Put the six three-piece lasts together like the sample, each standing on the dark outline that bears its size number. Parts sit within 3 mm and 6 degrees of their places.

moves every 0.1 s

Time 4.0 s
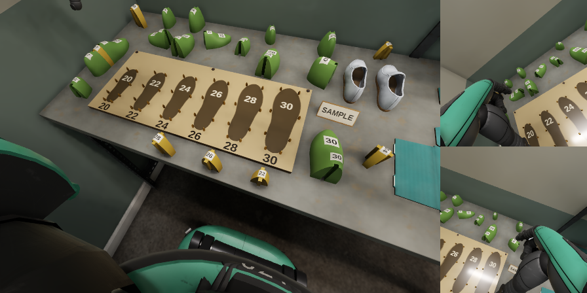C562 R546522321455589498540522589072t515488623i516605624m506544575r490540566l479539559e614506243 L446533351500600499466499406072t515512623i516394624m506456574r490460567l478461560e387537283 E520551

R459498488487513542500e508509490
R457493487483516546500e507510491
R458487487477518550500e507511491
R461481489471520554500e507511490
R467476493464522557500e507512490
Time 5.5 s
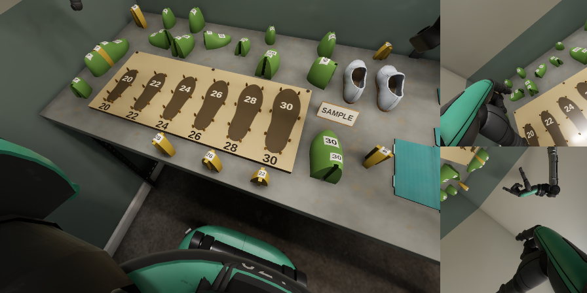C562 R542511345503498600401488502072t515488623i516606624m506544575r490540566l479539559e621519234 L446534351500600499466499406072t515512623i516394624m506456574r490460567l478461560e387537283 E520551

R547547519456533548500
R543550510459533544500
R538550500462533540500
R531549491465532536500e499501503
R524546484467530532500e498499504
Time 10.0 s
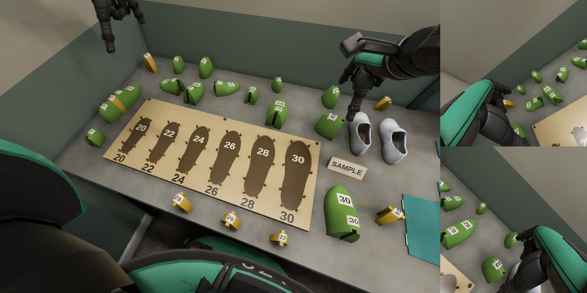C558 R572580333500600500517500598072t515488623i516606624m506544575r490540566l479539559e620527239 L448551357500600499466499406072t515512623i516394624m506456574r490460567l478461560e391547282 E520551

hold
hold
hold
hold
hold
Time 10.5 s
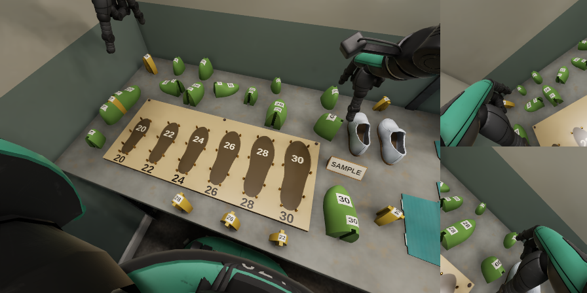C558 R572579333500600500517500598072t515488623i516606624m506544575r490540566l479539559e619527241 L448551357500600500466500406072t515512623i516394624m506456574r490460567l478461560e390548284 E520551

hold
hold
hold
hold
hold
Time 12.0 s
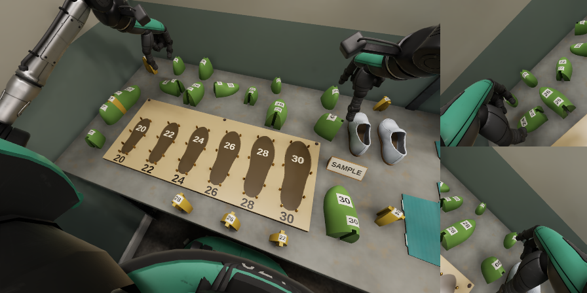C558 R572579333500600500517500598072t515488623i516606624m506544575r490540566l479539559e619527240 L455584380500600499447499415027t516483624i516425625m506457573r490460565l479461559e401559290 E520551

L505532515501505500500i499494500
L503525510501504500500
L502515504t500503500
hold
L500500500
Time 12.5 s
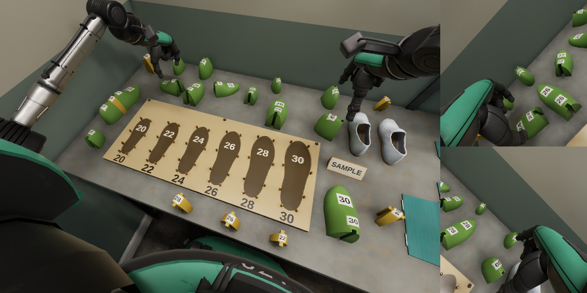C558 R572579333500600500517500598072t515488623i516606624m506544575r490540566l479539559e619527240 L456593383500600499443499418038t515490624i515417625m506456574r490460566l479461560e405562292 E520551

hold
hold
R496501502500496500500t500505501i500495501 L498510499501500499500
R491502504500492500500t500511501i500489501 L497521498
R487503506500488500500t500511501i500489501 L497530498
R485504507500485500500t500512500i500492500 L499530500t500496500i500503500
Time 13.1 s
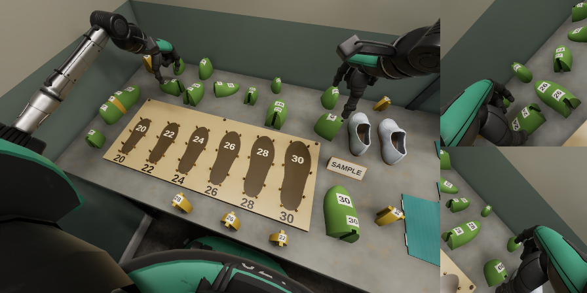C558 R569580334500600500508500600057t515497624i516595625m506544575r490540566l479539559e618528242 L456600383501600500443501418038t515490624i515417625m506456574r490460566l479461560e404564290 E520551

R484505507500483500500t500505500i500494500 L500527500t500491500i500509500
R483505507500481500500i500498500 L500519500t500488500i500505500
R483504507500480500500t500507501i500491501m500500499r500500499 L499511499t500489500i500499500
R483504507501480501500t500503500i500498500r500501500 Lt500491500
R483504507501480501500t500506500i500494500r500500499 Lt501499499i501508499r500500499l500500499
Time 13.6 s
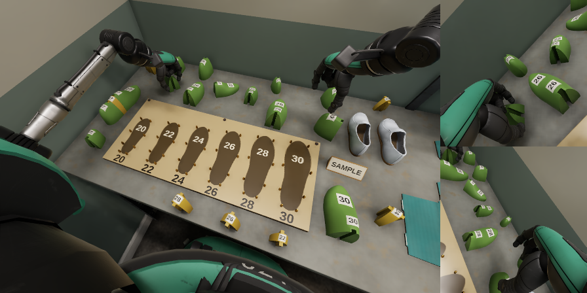C558 R561583338501600500476500597044t515507625i516586626m506544574r490540566l479539559e616530246 L455608383501600501443501418024t515476624i515419625m506456574r490460566l479461560e405567288 E520551

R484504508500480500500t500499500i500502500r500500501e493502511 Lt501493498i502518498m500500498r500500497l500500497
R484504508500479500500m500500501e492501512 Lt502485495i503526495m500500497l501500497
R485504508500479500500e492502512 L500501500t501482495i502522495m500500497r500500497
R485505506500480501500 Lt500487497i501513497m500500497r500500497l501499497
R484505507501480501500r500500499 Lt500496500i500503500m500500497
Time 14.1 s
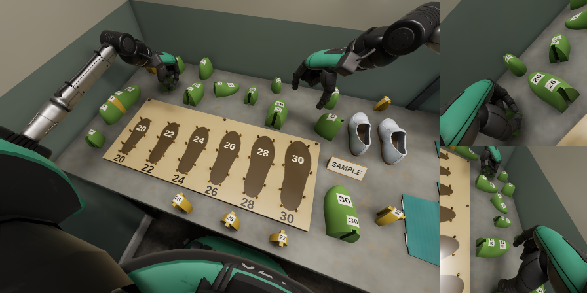C558 R553585342500600500444501583045t515506625i516588626m506544575r490540567l479539559e612531252 L455608383501600500443501418000t517460620i517445621m506456570r490460562l479461556e405567288 E520551

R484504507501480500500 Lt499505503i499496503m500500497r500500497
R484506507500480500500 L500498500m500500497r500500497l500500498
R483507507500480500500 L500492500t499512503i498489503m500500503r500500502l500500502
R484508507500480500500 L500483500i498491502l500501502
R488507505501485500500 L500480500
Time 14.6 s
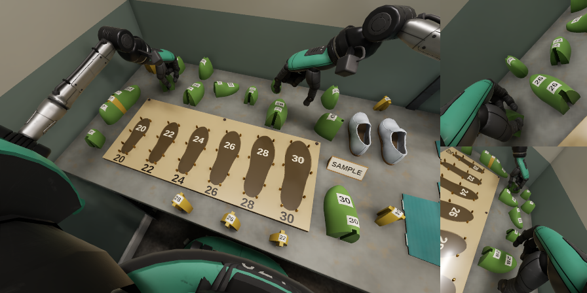C558 R545588345500600500419500558045t515505625i516588626m506544575r490540566l479539559e604536260 L455605383501600501443501418009t516470624i516436625m506456570r490460562l479460556e405566288 E520551

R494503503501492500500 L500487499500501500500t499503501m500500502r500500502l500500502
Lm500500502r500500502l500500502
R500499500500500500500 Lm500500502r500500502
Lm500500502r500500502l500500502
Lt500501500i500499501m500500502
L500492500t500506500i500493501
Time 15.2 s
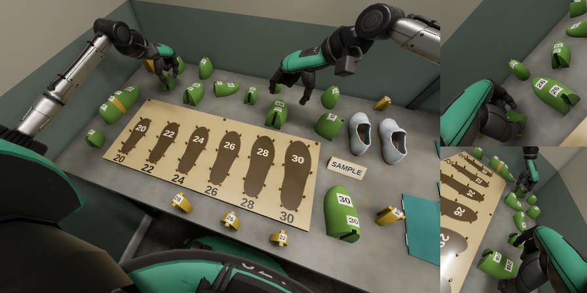C558 R543589346500600500415500553045t515505625i516588626m506544575r490540566l479539559e602537262 L455602383501600501443501418013t515473625i515433625m507457573r490460565l478461559e404565289 E520551

L500481500t500512500i500488500
L499474500500503500500t500515500i500485500
L498477501500508500500
L497484504500514500500i500494500
L495492506500518500500
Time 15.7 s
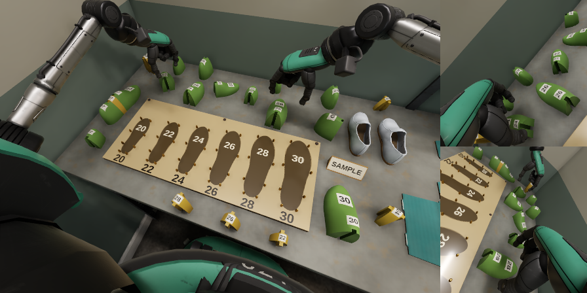C558 R543589346500600500415500553045t515505625i516588626m506544575r490540566l479539559e602537262 L455593384501600501435501424037t515489625i515417626m507457574r490460566l478460559e404562292 E520551

L494496507499520500500
L493498508499520500500
L493499508500520500500
L493500507500520500500
L494500506500519500500
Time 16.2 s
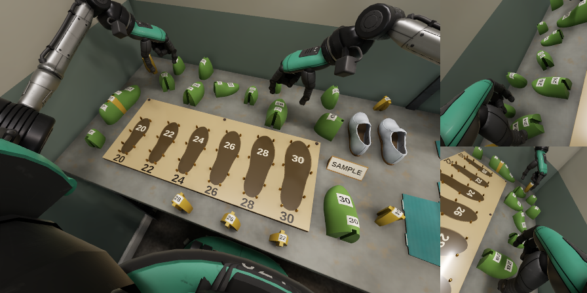C558 R543589346500600500415500553045t515505625i516588626m506544575r490540566l479539559e602537262 L451592387501600500413500451038t515489625i515416626m507457574r490460566l478460559e410559299 E520551

L494500507500516500500
L495501506500513501500
L495501505500511501500
L497501502500507500500
L499500501500503500500
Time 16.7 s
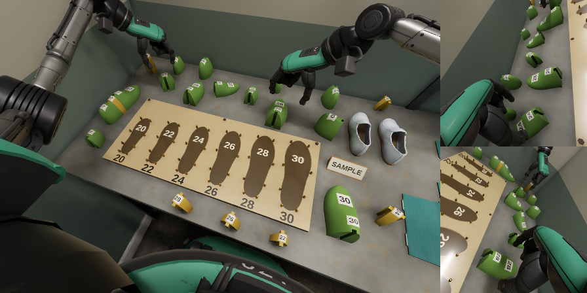C558 R543589346500600500415500553045t515505625i516588626m506544575r490540566l479539559e602537261 L449592390500600499404500471038t515489625i515416626m507457574r490460566l478460559e416555305 E520551

hold
hold
hold
L499511500
L498522501
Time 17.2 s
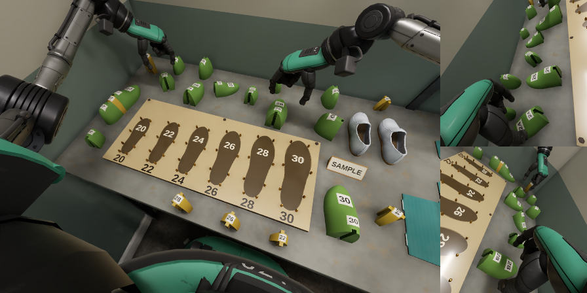C558 R543589346500600500415500553045t515505625i516588626m506544575r490540566l479539559e602537262 L449595390500600499404500471038t515489625i515416626m507457574r490460566l478460559e417555305 E520551

L499531501
L500531501501500500500t500496500i500501500
L500527500t500490500i500507500
L500520499t500487500i500511500
L500510500t500489500i500511500
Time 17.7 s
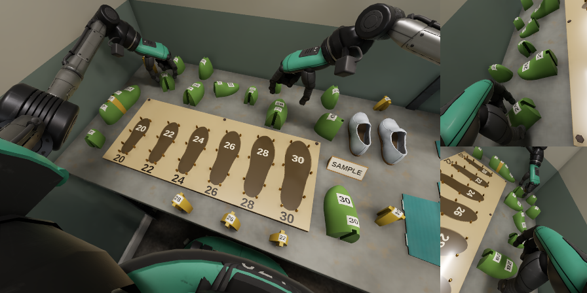C558 R543589346500600500415500553045t515505625i516588626m506544575r490540566l479539559e602537262 L449608390500600500404500471024t515480625i515424626m507457574r490460566l478460559e419558304 E520551

L500504500t500495500i500509500
Lt501496499i501506499m500500499
Lt501487496i502514496m500500497r500499498l501500498
Lt502478494i503522494r500500497
Lm500500497l501499497
Lt502477494i503523494m500500497r500500497
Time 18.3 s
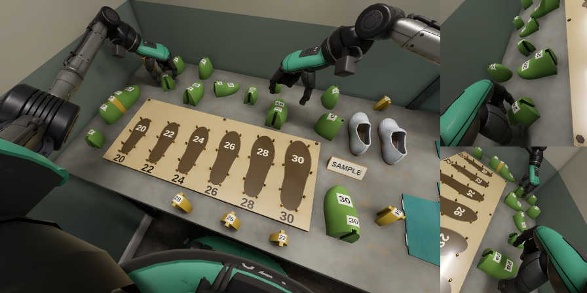C558 R543589346500600500415500553045t515505625i516588626m506544575r490540566l479539559e602537262 L449608391500600500404500471021t515478624i515427625m507456571r490460563l479460557e419559305 E520551

Lm500500497r500500497l500500498
Lm500500497r500500497l500500498
L500496499
L500489499m500500497r500499497l500499498
L500478500
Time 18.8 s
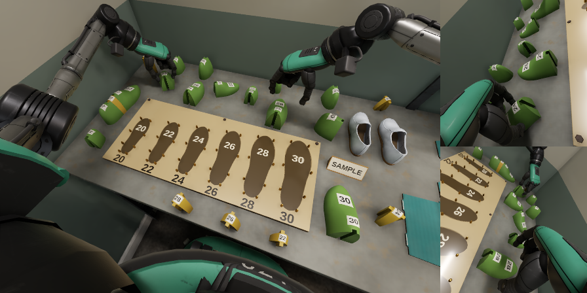C558 R543589346500600500415500553045t515505625i516588626m506544575r490540566l479539559e602537261 L448606390500600500404500471021t515478624i516428625m507456566r490460559l479459554e419559304 E520551

L500468500500502499500i502522494m500500497r500499498l500499498
L503461494500504500500
L507456486500507500500m500499498r499499498l500499498
L512461473500509500500
L517472461500511500500
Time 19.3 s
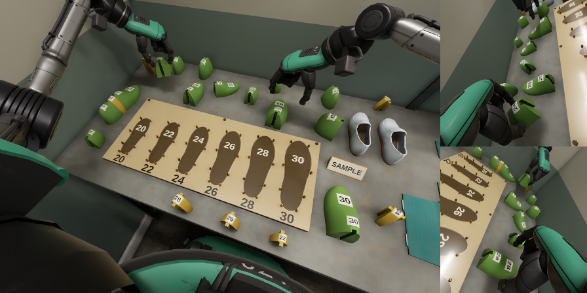C558 R543589346500600500415500553045t515505625i516588626m506544575r490540566l479539559e602537261 L452587383500600501402500481021t515478624i515428625m507455563r490459556l478458551e414556303 E520551

L522485452499512500500m500499499r500498499e476508479
L524493448499513500500
L525498447499514499500
L525500447499514499500
L525501446499514500500
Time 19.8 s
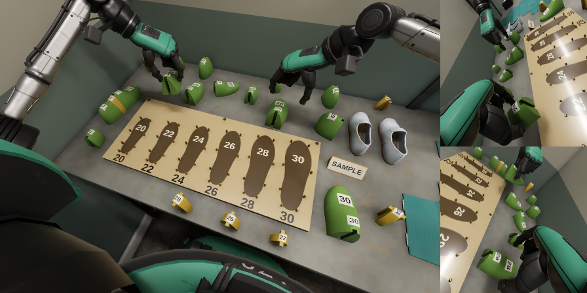C558 R543589346500600500415500553045t515505625i516588626m506544575r490540566l479539559e602537261 L464584358500600501400500504022t515478624i515428625m507455563r490457556l478458551e404559293 E520551

L526500446499514500500
L526500447499514499500
L525501447499513499500
L524505449499512500500
L523512452499511500500
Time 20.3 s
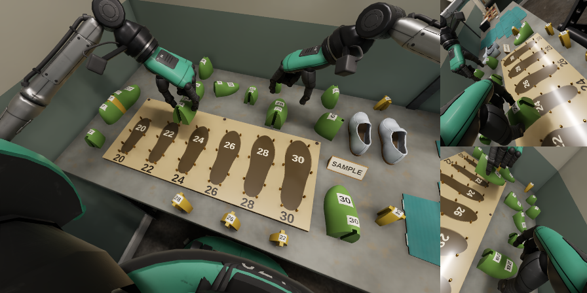C558 R543589346500600500415500553045t515505625i516588626m506544575r490540566l479539559e602537262 L476586332500600501403500526022t515478624i515428625m507455563r490457556l478458551e399562285 E520551

L519521462499510500500
L512529476499507499500
L505530489499504499500
L501526496
L500517499500501500500
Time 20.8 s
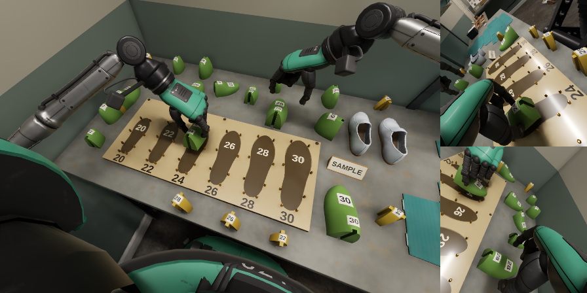C558 R543589346500600500415500553045t515505625i516588626m506544575r490540566l479539559e603537261 L480599323501600500406501534022t515478624i515428625m507455563r490457556l478458551e398566280 E520551

L500508500
hold
hold
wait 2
L499499499501500500500
L499500498502500500500
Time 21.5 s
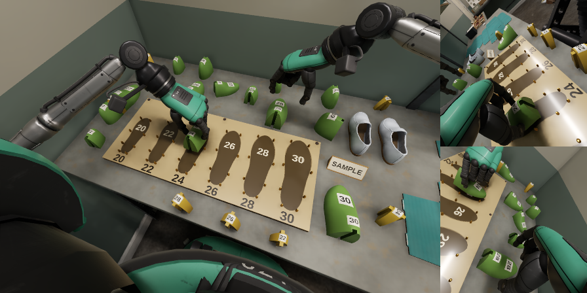C558 R543589346500600500415500553045t515505625i516588626m506544575r490540566l479539559e602537261 L480600323501600500406500535022t515478624i515428625m507455563r490457556l478458551e398566280 E520551

L499501498502500500500
L499502499502500500500
L499504500
L500505500
L500505499
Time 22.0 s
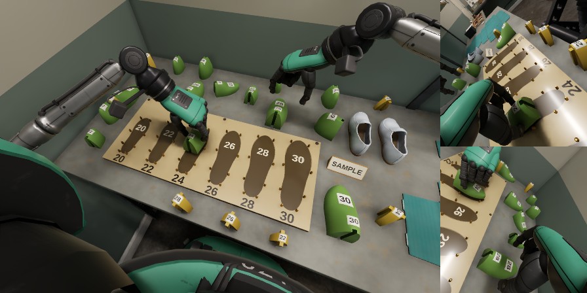C558 R543589346500600500415500553045t515505625i516588626m506544575r490540566l479539559e602537261 L480602323501600503406500535022t515478624i515428625m507455563r490457556l478458551e397566278 E520551

L500505499
L500505500
L500506500
L500505500
L500504500
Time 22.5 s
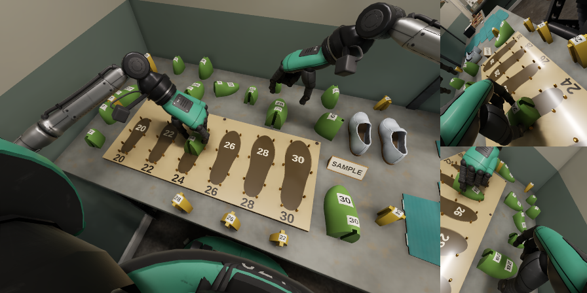C558 R543589346500600500415500553045t515505625i516588626m506544575r490540566l479539559e602537261 L480604323501600503406500535022t515478624i515428625m507455563r490457556l478458551e398567278 E520551

L500502500
L500499500
hold
hold
hold
hold
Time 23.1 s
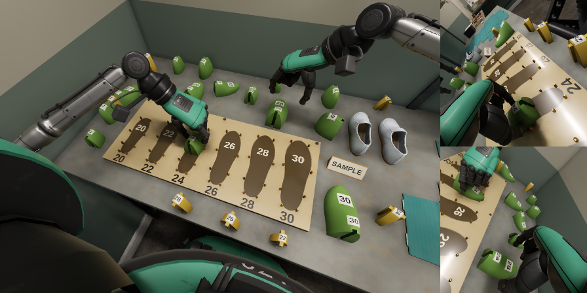C558 R543589346500600500415500553045t515505625i516588626m506544575r490540566l479539559e602537262 L480604323501600503406500535022t515478624i515428625m507455563r490457556l478458551e398567278 E520551

hold
R498505502500497500500 Lt501479495i502520495
R495513504500493500500 Lt500491498i501509498
R493523505500490500500 Lt500501500i500499500
R494529505500491500500 L500497500
R496532503500494500500 L500491500t500502500i500499500
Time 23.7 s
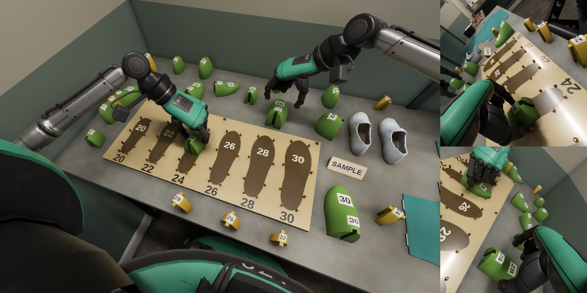C558 R541597348500600500410500543045t515505625i516588626m506544575r490540566l479539559e598542265 L480604323501600503406500535025t515480624i515426625m507455563r490457556l478458551e398567278 E520551

R498530501i500499500 L500483500t500502500i500498500
R500524500t500506500i500493500 L500475500t500505500i500495500m500501502r500501502l500501501
R501517500t500510500i500489500 L500469503t500503500i500497500m500502506r500502504l500502503
R500509500i500489500 L498470515499500500500t500508500i500493500m500502507r500503505l501502506
Rt500509500i500490500 L496475530t500509500i500492500m500501507r500501506l501501503
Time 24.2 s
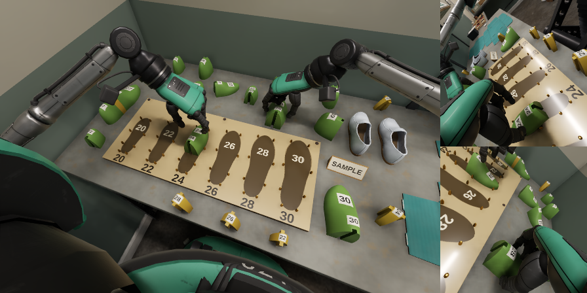C558 R541608348500600500409500541033t515513625i516579626m506544575r490540566l479539559e594547265 L479592325500600503406500535030t515484624i515421625m507457568r490459559l478460554e398564282 E520551

Rt500499500i500499500 L495484543m500500506
Rt500508499i500489498m500500498r500500499l500501499 L495491549499500500500r500500502l500500502
Rt501520496i502479495m500500497r500500497l501500498 L494496552r500500502
Rt502529493i503471492m500500497l501501497 L494498552499500500500r500500502
Rm500500497r500500497 L494500551m500500501r500500502l500500502
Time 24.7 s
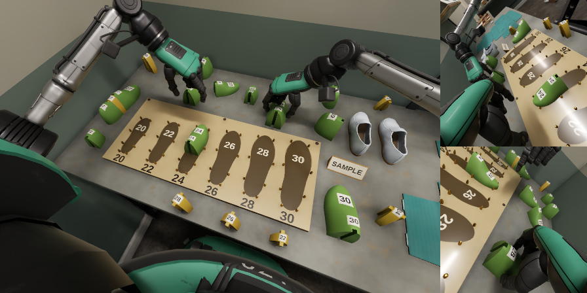C558 R541608348500600500409500541030t515515624i515576625m506544572r490540564l479539557e594547265 L476588349501600500406501535042t515492624i515414625m507457574r490459564l478460558e410563296 E520551

Rt502531492i504469491m500500497r500500497l501500497 L494501549500500501500r500500502
Rm500500497r500500497l500500498 L495503544500499501500
Rm500500497r500500497l500500498 L496505538l501501501
Rm500500497r500501497l500500498 L497510529
R500499499 L497512520
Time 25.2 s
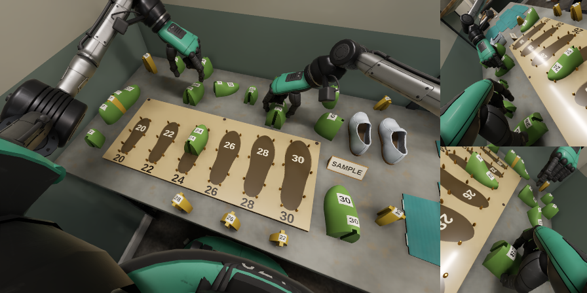C558 R541608348500600500409500541029t516516624i516576625m506544567r490540559l479540554e594547265 L474590369501600499406501534042t515492624i515414625m507457574r490460566l479461560e423558307 E520551

R500493499m500500497r500501498l500501498 L498510510
R500484499e504490501
R499472500m500500497r500501498e506484501 L499500500500500500500
R499464497
R496458490500499500500m500501498r500501499l500501499
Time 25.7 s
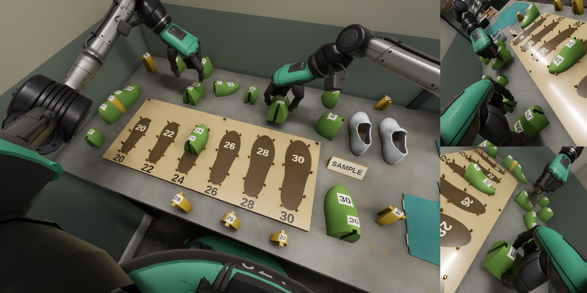C558 R540599348500600500409500541029t515516624i517576625m506544563r490541557l478541552e597542265 L474592372500600499406501534042t515492624i515414625m507457574r490460566l479461560e425557308 E520551

R492457480500498500500
R486466465500498500500t503530492r499501499
R481478454500498500500e523488481
R479490447500498500500e522492479
R478498446499498500500e519497479
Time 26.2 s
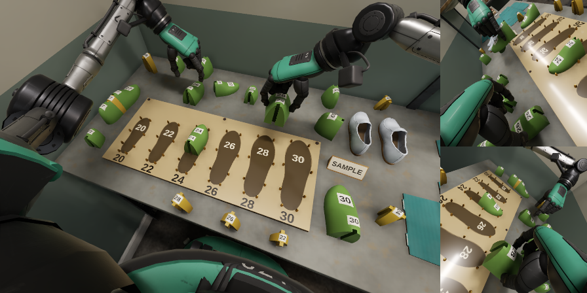C558 R533584331501600501408500538030t515516624i517576625m506545562r490542556l478542551e607535257 L474592372500600499406501534042t515492624i515414625m507457574r490460566l479461560e425557308 E520551

R479508448499498500500e514503482
R481516454499498500500e511504485
R487525468e506508490
R493529483499499501500e501511495
R497528494
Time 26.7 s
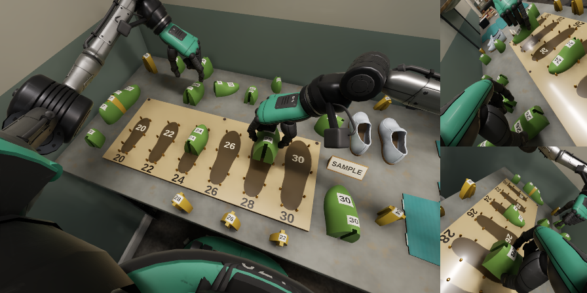C558 R525593312500600501407500536030t515516624i517576625m506545562r490542556l478542551e612538251 L474592372500600499406501534042t515492624i515414625m507457574r490460566l479461560e425557308 E520551

R499522499
R500512500
hold
hold
hold
Rt504530493r500501500
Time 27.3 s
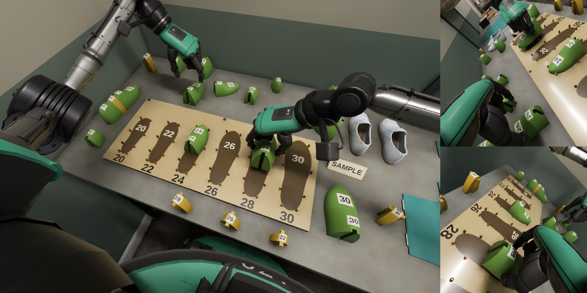C558 R525600312500600500407500536030t515516624i517576625m506545562r490542556l478542551e611541251 L474592372500600499406501534042t515492624i515414625m507457574r490460566l479461560e425557308 E520551

R499500500501500500500
R499500499502500500500
R499500499502501500500
R499499499502501500500
R499500500502500500500
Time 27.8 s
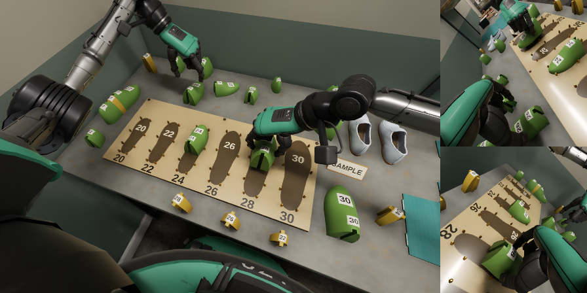C558 R525600312500600503407499536030t517515625i517575625m506545562r490543556l478542551e611541250 L474592372500600499406501534042t515492624i515414625m507457574r490460566l479461560e425557308 E520551

R499501500502500500500
R500503500
R500504499
R500505500
R500505500
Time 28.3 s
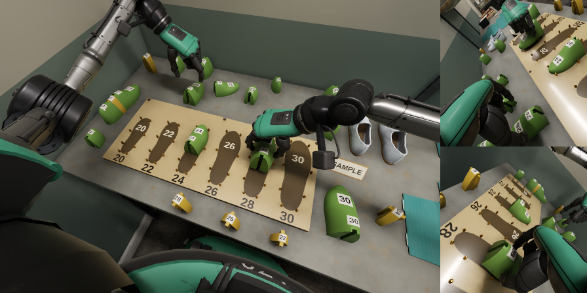C558 R525602312500600504407498536030t517515625i517575625m506545562r490543556l478542551e611542250 L474592372500600499406501534042t515492624i515414625m507457574r490460566l479461560e425557308 E520551

R499505500
R500505500
R500505500
R500505499
hold
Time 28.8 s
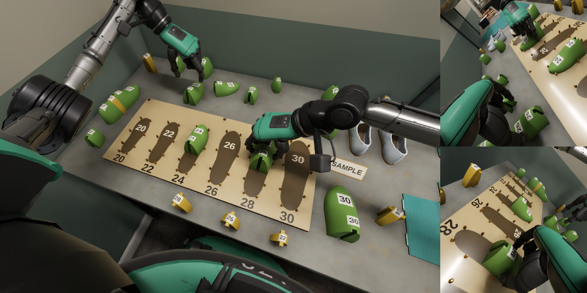C558 R525605312500600505407498536030t517515625i517575625m506545562r490543556l478542551e611544250 L474592372500600499406501534042t515492624i515414625m507457574r490460566l479461560e425557308 E520551

R500499500
R500499500
hold
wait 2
Rt501531492
Rt501530493i502471492
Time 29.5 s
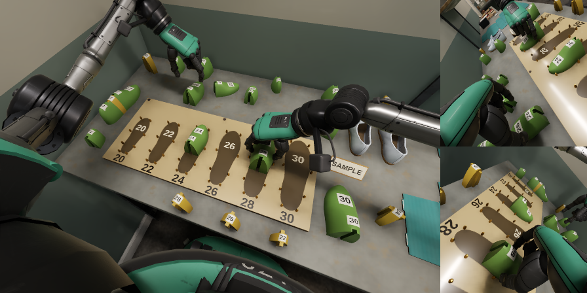C558 R525604312500600504407499536030t517515625i517575625m506545562r490543556l478542551e611544250 L474592372500600499406501534042t515492624i515414625m507457574r490460566l479461560e425557308 E520551

R500500499t500515498i500486497 L500507500
Rt501500500i501500500 L500517501
Rt501499500i501501500 L500527501500501500500
R500499500t501498500i501501500 L500531501i500501500
R500493499t500498500i500501500 L500530500t500494500i500507500
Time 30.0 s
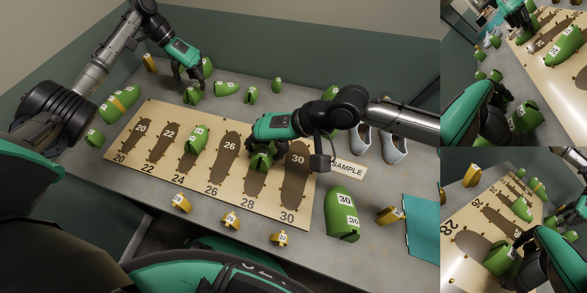C558 R525604312500600504407499536034t517513625i517578626m506545562r490543556l478542551e611544250 L474603372500600499406501535041t515492624i515415625m507457574r490460566l479461560e426559307 E520551

R500485499t500497500i500502500 L500524499t500488500i500512500
R500475500t499493500i499509500m500499505r500500503l500500502 L500514499i500512500
R500467500500501500500t499498500i499503500m500499506r500499504l500499503 Lt500490500i500511500
R504469502500506500500t499503500i499499500m500500507r500496505l501497504 L500501500t500502500i500501500
R511476505500512500500t499505500m500500506r500498505l501498505 Lt501490498i502511498m500500498r500500498l500500499
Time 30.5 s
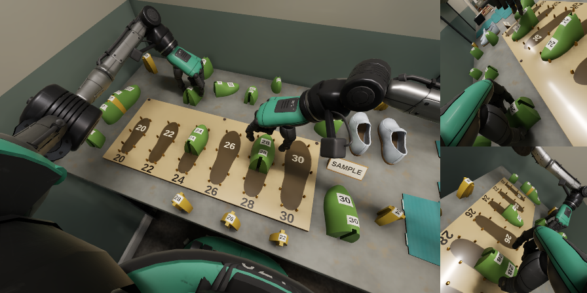C558 R526592312500600505409498541037t516511625i516581626m506544569r490540561l478540555e613539249 L474608372501600499406501535028t515484625i515425626m507457574r490460566l479461560e427561307 E520551

R517486508499517500500m500500505r500500504l500500503 Lt502479495i503522494m500500497r500500497l500500497
R519491510499519500500m500499504r500501503l500500503 Lt502471492i504529491m500500497l501500497
R520495510499520500500r500500502 Lt502472493m500500497r500500497
R520498509500520500500r500500502e507494490 Lt502470492i504530491m500500497r500500497l501499497
R520499509500520500500l501500501 Lm500500497
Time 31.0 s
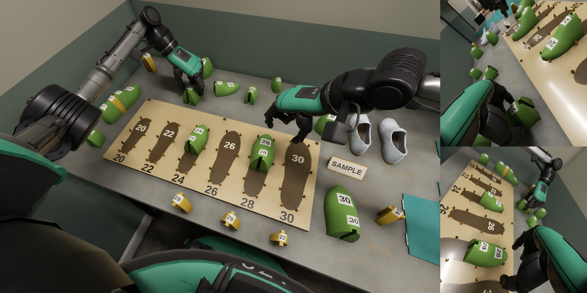C558 R536588316501600503427498569034t515513625i516580626m506543574r490541565l478539559e616536244 L474608372501600499406501535025t515482624i516427625m507457569r490460562l479460555e427561307 E520551

R519499509500520500500r500500501l501500501 Lm500500497r500500497
R518499509499520500500 Lm500500497r500500497l500500498
R518500509499520500500
R518500509500520500500 L499496500m500500497r500499497l500500498
R518500508500520500500 L499489500
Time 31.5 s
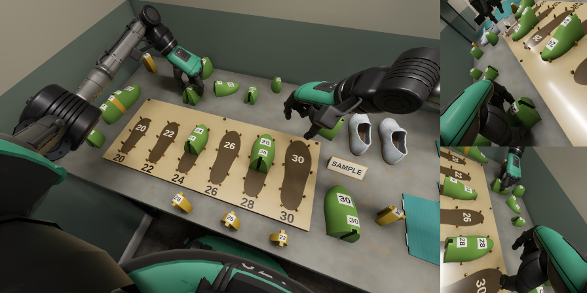C558 R545588321501600502455499589034t515513625i516580626m506543574r490541566l479539559e618536241 L474607372500600499406501535025t515482624i516427625m507456565r490459558l479460552e427561306 E520551

R517499508500520500500 L500477500
R517499508500520500500 L500468499m500499498r499499499l500499499
R517500508500520500500 L503460493
R518500507500519500500e499498502 L508456485
R518500508500519500500 L514462473500500500500t503470492r500498499l500499499
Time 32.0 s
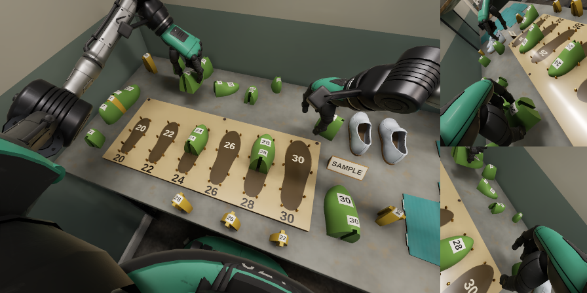C558 R554588325501600501488499599034t515513625i516580626m506543574r490541566l479539559e618536241 L476590368500600500406500535026t515482624i516427625m507456563r490458556l478459551e424559307 E520551

R518499508500520500500 L519473461
R518500508499520500500 L524486452
R518500508500520500500 L526494448e482513481
R519500508500520500500 L526499447
R519500508500520500500 L526500448
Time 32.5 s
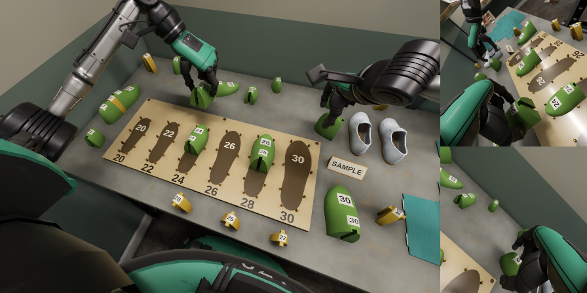C558 R563588329501600500523499597034t515513625i516580626m506543574r490541566l479539559e617537242 L488585344500600500406500535026t515482624i516427625m507456563r490457556l478458550e416564299 E520551

R519501509500519500500 L527501448
R520503509500519500500 L527501448
R519504509500518500500 L526506450
R518505508500517499500e495500508 L524513453
R513507506500514499500 L518522464
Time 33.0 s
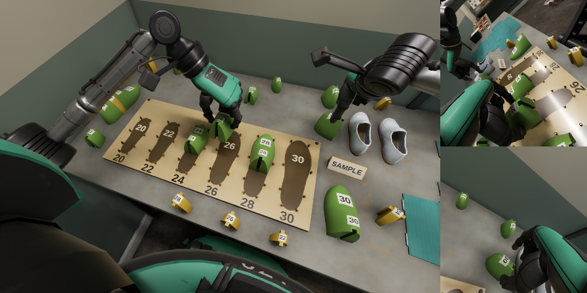C558 R572590333501600500551499586034t515513625i516580626m506543574r490541566l479539559e615538246 L500588320500600499406500535026t515482624i516427625m507456563r490457556l478458550e413570292 E520551

R509509504500511500500 L511528478t504470492m500499500
R505508502500507500500 L504530491
L501526497
L500516500
L500507500
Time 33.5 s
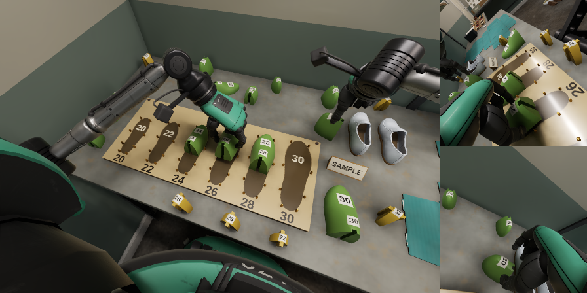C558 R574593334501600500558499581034t515513625i516580626m506543574r490541566l479539559e614539247 L502600316500600499406501535026t516482624i516427625m507455563r490457556l478458550e412574287 E520551

hold
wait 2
L500499499501500500500
L500499499502500500500
L500499499502499500500
L500499499502499500500
